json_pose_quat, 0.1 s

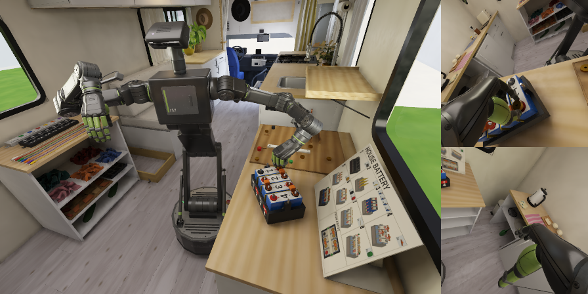R 380 -210 382, 0 -1 -100, 92 39 0, 96, tips 15 -12 123, 21 106 124, 4 106 125, -13 107 122, -28 104 102. L 288 462 133, 1 0 -100, -24 97 0, 8, tips 12 -30 125, 20 -62 126, 6 -45 69, -10 -41 62, -21 -41 56. Base. Camera 1005 282 726, -82 -10 -56, -7 100 -7
{"right": {"position": [0.380, -0.210, 0.382], "rotation": [0.003, 0.552, 0.834, -0.003], "gripper": 0.096, "thumb": [0.015, -0.012, 0.123], "index": [0.021, 0.106, 0.124], "middle": [0.004, 0.106, 0.125], "ring": [-0.013, 0.107, 0.122], "little": [-0.028, 0.104, 0.102]}, "left": {"position": [0.288, 0.462, 0.133], "rotation": [0.004, -0.121, 0.993, -0.002], "gripper": 0.008, "thumb": [0.012, -0.030, 0.125], "index": [0.020, -0.062, 0.126], "middle": [0.006, -0.045, 0.069], "ring": [-0.010, -0.041, 0.062], "little": [-0.021, -0.041, 0.056]}, "base": [0.000, 0.000, 0.000]}

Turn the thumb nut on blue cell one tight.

{"right": {"rotation": [0.004, 0.552, 0.834, -0.002]}, "left": {"position": [0.287, 0.462, 0.132], "rotation": [0.003, -0.119, 0.993, -0.002], "gripper": 0.000, "thumb": [0.011, -0.051, 0.121], "index": [0.022, -0.043, 0.120], "middle": [0.006, -0.045, 0.068], "little": [-0.022, -0.041, 0.056]}}
